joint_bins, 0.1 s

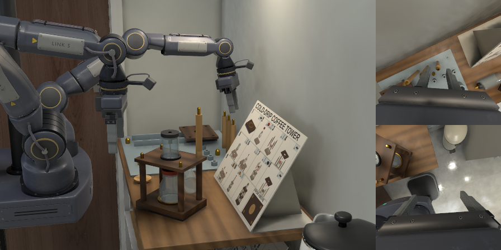R joints -2 -22 -10 120 -24 80 7, 242 -334 293, 0 0 -100, -20 -98 0, 110. L joints 1 58 -1 36 -13 76 -30, 700 241 201, 18 -11 -98, -50 -87 0, 39. Torso joints 506. Base. Camera 172 -1631 712, 18 94 -28, 98 -19 -1

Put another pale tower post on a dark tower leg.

128 128 128 128 128 128 128 255 129 129 128 129 128 126 128 90 128 128 128 128
